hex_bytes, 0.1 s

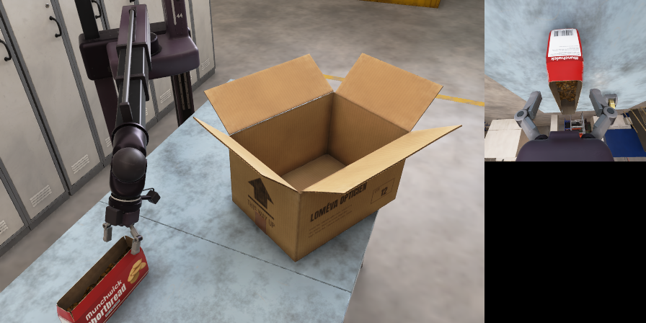R -297 713 614, -20 91 -37, 88 0 -48, 70. Camera 1687, -2 61 79, 100 3 0

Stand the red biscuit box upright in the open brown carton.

812804817802857802009
